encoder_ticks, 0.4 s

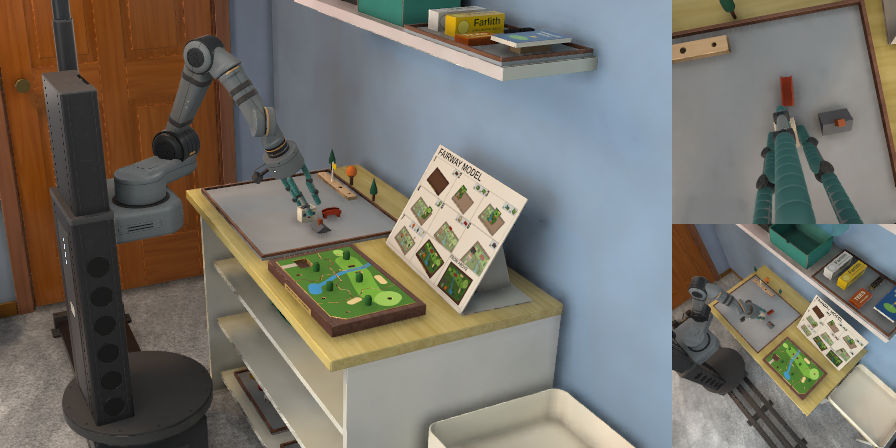R joints -31 83 15 127 40 33 -132, 501 -136 50, 45 1 -89, 45 -86 22, 41. Torso joints 573. Base. Camera -504 -2200 975, 43 81 -39, 88 -47 0
1690,2995,2224,3497,2503,2427,543,41,573,0,0,2048

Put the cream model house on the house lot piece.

1699,2987,2209,3495,2477,2440,564,36,573,0,0,2048
